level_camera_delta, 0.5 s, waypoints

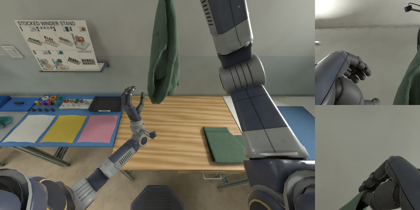R 27 -6 538, -5 67 74, -5 -74 67, 0, tips 14 39 125, 22 49 125, 6 49 126, -12 47 122, -28 49 110. L -91 356 391, 26 -44 86, 60 77 21, 45, tips 15 -17 124, 21 -77 125, 4 -77 125, -12 -77 122, -28 -79 109. Base. Head 0 49. Camera 966, 0 75 66, 100 0 0

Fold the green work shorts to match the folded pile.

R500499500500500500501t505536481i497481490m499489493r500500500 L529508500507488507510t500505500i500495500m500495500r500495500l501495500 B500500500 E500500
